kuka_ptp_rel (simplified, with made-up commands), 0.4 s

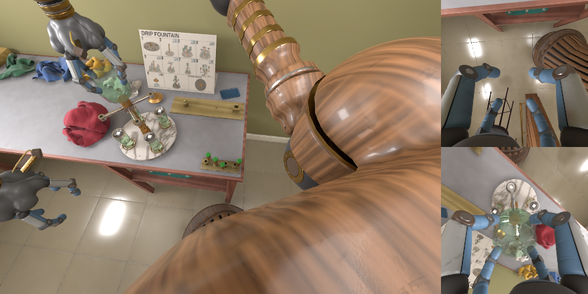R joints 19 99 -81 88 -81 99 -151, 691 27 1226, 0 0 -100, 75 66 0, 94, tips 0 -57 178, 56 0 179, 0 57 178, -57 0 179. L joints 81 92 -95 137 -92 85 -34, 460 360 1049, 0 0 -100, 0 -100 0, 90, tips 0 55 179, 55 0 179, 0 -55 179, -55 0 179. Torso joints 383. Base. Camera 91 -33 1608, 39 -26 -88, -55 -83 0

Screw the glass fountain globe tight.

R: PTP_REL {A1 0.37, A2 3.57, A3 -3.97, A4 0.05, A5 3.51, A6 -3.68, A7 25.47}
R: GRIP(83.7)
R: SET_thumb({thumb_x 0.0, thumb_y 3.3, thumb_z 0.0})
R: SET_index({index_x -3.1, index_y 0.3, index_z 0.1})
R: SET_middle({middle_x -0.4, middle_y -2.7, middle_z 0.0})
R: SET_ring({ring_x 5.2, ring_y 0.1, ring_z 0.0})
L: PTP_REL {A1 -0.01, A2 -0.05, A3 -0.10, A4 -0.02, A5 -0.10, A6 -0.03, A7 0.00}
L: GRIP(89.7)
